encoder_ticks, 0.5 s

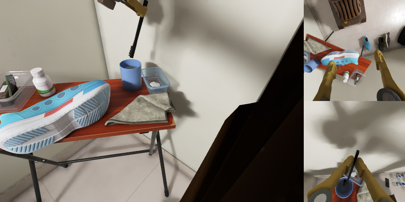R joints 109 -16 -35 74 -20 -54 -64, 518 -460 265, -20 -81 -56, -97 24 0, 5. L joints 113 10 70 94 112 73 -103, 431 -8 309, 0 0 -100, 0 100 0, 100. Torso joints 312. Camera 142 -65 364, 48 -59 -65, -76 -64 1
3284,1869,1647,2886,1816,1435,1317,5,3338,2160,2840,3122,3321,2882,878,100,312

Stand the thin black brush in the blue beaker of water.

3237,1873,1648,2852,1818,1434,1342,0,3338,2160,2840,3122,3321,2882,878,100,312
